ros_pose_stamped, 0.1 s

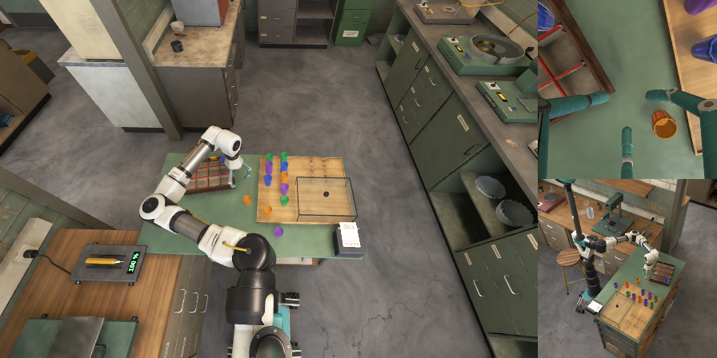R 160 -653 105, 0 -1 -100, -68 73 -1, 56, tips 0 -34 199, 30 17 200, -30 17 199. Base. Head -88 58. Camera -17 -81 1049, 2 -52 -85, -100 -3 0
pose: {position: {x: 0.1601, y: -0.6533, z: 0.1052}, orientation: {x: -0.368, y: 0.930, z: -0.005, w: 0.001}}
gripper: {position: 0.0559}
thumb: {thumb_x: 0.0000, thumb_y: -0.0342, thumb_z: 0.1994}
index: {index_x: 0.0300, index_y: 0.0171, index_z: 0.2000}
middle: {middle_x: -0.0299, middle_y: 0.0168, middle_z: 0.1993}
base: {forward: 0.0000, left: 0.0000, turn_left: 0.000}
head: {pan: -1.537, tilt: 1.013}

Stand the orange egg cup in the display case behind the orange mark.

pose: {position: {x: 0.1261, y: -0.5981, z: 0.0969}, orientation: {x: -0.368, y: 0.930, z: 0.000, w: 0.000}}
gripper: {position: 0.0561}
index: {index_x: 0.0301, index_y: 0.0172, index_z: 0.1999}
middle: {middle_x: -0.0296, middle_y: 0.0162, middle_z: 0.1993}
head: {pan: -1.536, tilt: 1.013}
